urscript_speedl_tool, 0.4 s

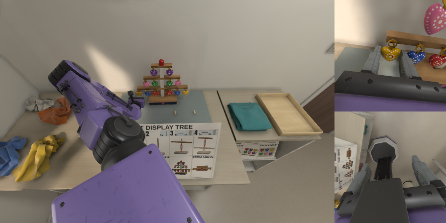R 378 320 -44, 0 100 0, 54 0 -84, 94. L -188 618 638, 0 24 97, 100 2 0, 42. Base. Head 57 52. Camera 711, 0 78 62, 100 0 0

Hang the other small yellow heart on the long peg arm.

speedl(in_tool([0.000, 0.000, 0.000, 0.00, 0.00, 0.00]), a=5) # right
rq_move(0) # right
speedl(in_tool([0.000, 0.001, 0.002, 0.00, 0.00, 0.00]), a=5) # left
rq_move(104) # left
set_base([0.000, 0.000, 0.000])
set_head([0.00, 0.00])
